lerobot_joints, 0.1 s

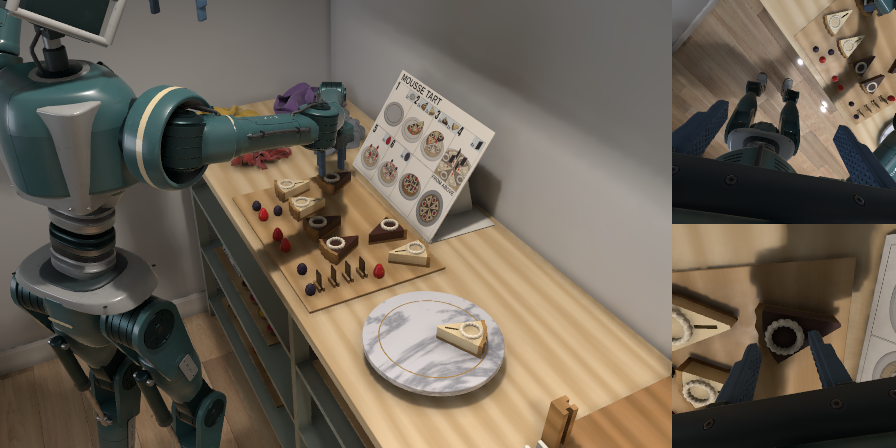R joints 76 27 -87 51 -97 80 143, 601 -253 68, -1 0 -100, 87 -49 -1, 50. L joints 150 5 -109 75 -30 98 -117, 352 -18 520, 0 0 -100, 0 -100 0, 110. Torso joints 487. Base. Camera -751 -914 928, 74 36 -57, 43 -90 0
{"right_j1.pos": 75.7, "right_j2.pos": 27.4, "right_j3.pos": -86.5, "right_j4.pos": 50.6, "right_j5.pos": -97.4, "right_j6.pos": 80.2, "right_j7.pos": 142.9, "right_grip.pos": 46, "left_j1.pos": 150.4, "left_j2.pos": 5.5, "left_j3.pos": -109.5, "left_j4.pos": 75.0, "left_j5.pos": -29.9, "left_j6.pos": 98.0, "left_j7.pos": -117.0, "left_grip.pos": 100, "t1.pos": 487.1, "forward.pos": 0.0, "left.pos": 0.0, "turn_left.pos": 0.0}

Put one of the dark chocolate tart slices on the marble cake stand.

{"right_j1.pos": 74.4, "right_j2.pos": 26.5, "right_j3.pos": -86.8, "right_j4.pos": 48.9, "right_j5.pos": -97.7, "right_j6.pos": 78.6, "right_j7.pos": 141.9, "right_grip.pos": 46, "left_j1.pos": 150.4, "left_j2.pos": 5.5, "left_j3.pos": -109.5, "left_j4.pos": 75.1, "left_j5.pos": -29.9, "left_j6.pos": 98.0, "left_j7.pos": -117.0, "left_grip.pos": 100, "t1.pos": 487.2, "forward.pos": 0.0, "left.pos": 0.0, "turn_left.pos": 0.0}
